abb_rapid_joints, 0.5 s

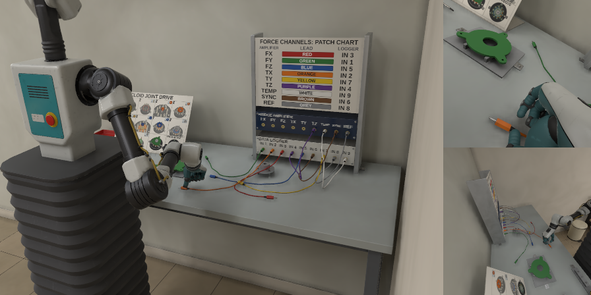R joints -29 32 128 35 -55 13, 302 -249 21, -5 26 -96, 99 16 0, 10, tips 17 30 106, 18 65 108, 6 44 74, -10 40 66, -21 39 60. Torso joints 439. Base. Camera -930 -998 736, 84 40 -36, 42 -91 -5
MoveAbsJ [-29.3,31.5,127.6,34.7,-55.0,12.6], vmax, fine, tool0;
g_MoveTo 9.6;
Set_thumb [17.4,29.7,106.5];
Set_index [17.6,64.8,107.9];
Set_middle [6.2,43.8,74.0];
Set_ring [-9.8,40.4,65.6];
Set_little [-21.5,39.3,59.6];
Set_torso [439.2];
Set_base [0.0,0.0,0.0];

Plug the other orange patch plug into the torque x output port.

MoveAbsJ [-28.0,27.2,123.3,34.0,-54.2,8.7], vmax, fine, tool0;
g_MoveTo 9.5;
Set_thumb [17.3,29.1,106.6];
Set_index [17.1,64.8,107.7];
Set_middle [6.1,43.9,74.3];
Set_ring [-9.9,39.8,66.4];
Set_little [-21.4,39.3,59.5];
Set_base [0.0,-0.1,0.0];
